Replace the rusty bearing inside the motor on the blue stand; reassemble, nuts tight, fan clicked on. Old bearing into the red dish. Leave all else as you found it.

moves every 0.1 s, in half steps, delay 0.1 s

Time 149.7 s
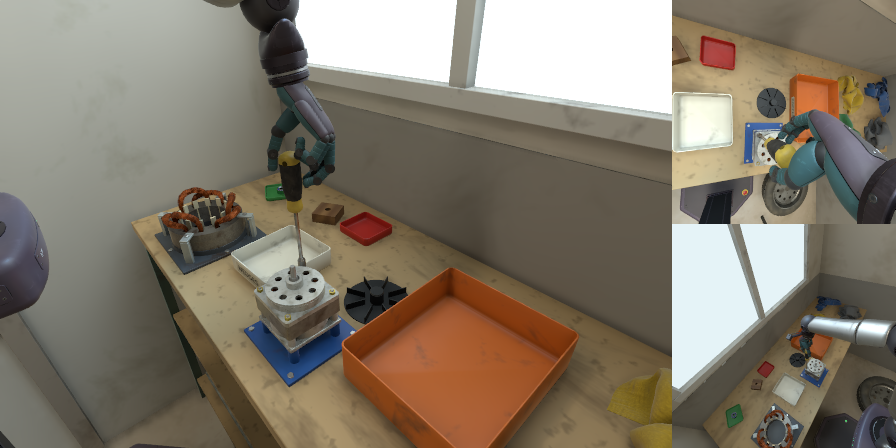C531 R480559392453588496588547496044t515518624i524576626m506577626r490540566l479539560e407459362

R493498486498670499500
R491498487498670499500
R488498488500670500500
R486500492500670500500
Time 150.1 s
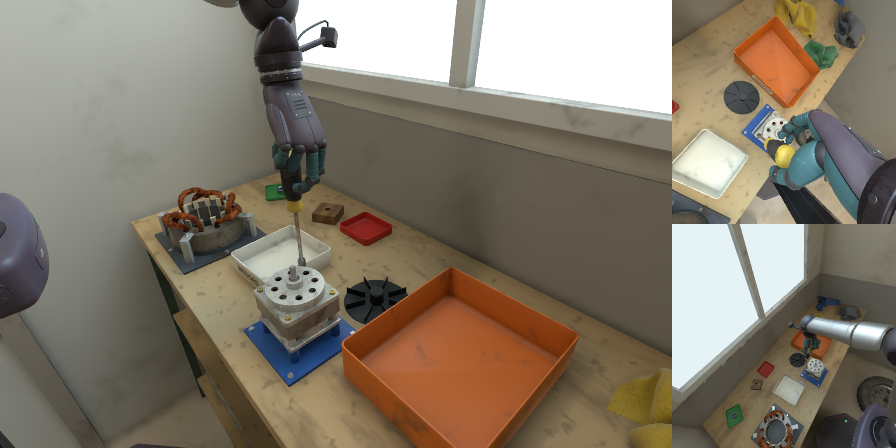C531 R480558392466588533553547429044t515518624i524576626m506577626r490540566l479539560e405459367

R485500495500670500500
R484500497499668502500
R484502501499668502500
R486504502499664502500e499506522
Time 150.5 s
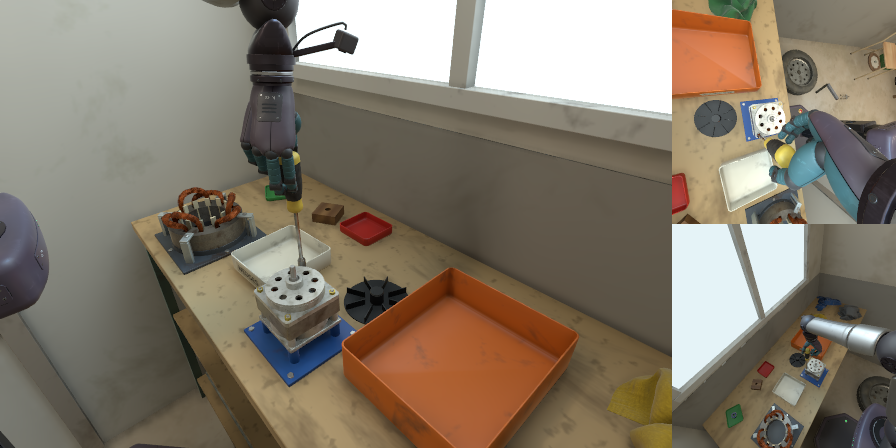C531 R479559392504588547479547414044t515518624i524576626m506577626r490540566l479539560e404459372

R488506503500646500500e501504518
R489508504500618500500e500504513
R493506501500576500500
R496504500500542500500
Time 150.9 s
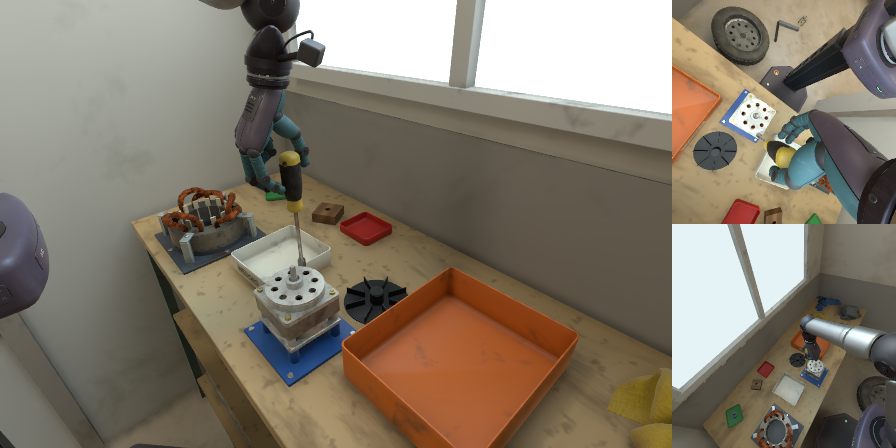C531 R479559392536588530425547454044t515518624i524576626m506577626r490540566l479539560e403460375

hold
hold
hold
hold
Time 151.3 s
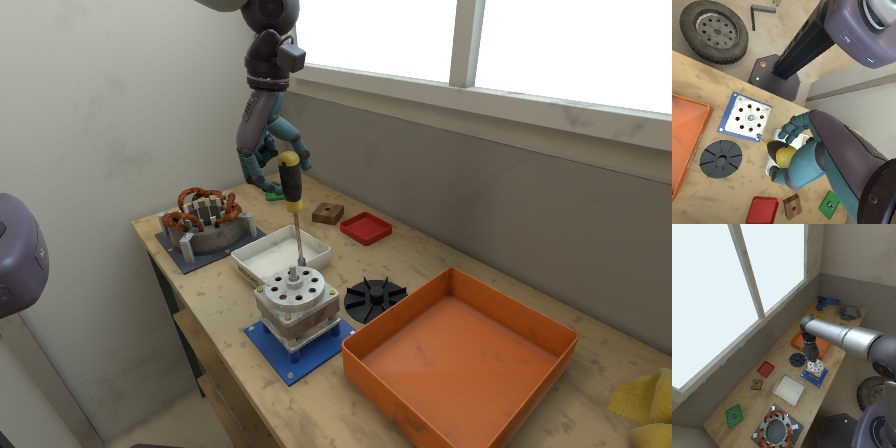C531 R479560392541588523418547468044t515518624i524576626m506577626r490540566l479539560e403460376

Rt500505500i500494500m500494500
hold
Ri500494500m500494500
Rt500499500i500498499m500499499
Rt500506499i500496499m500496498r500500499l500500499
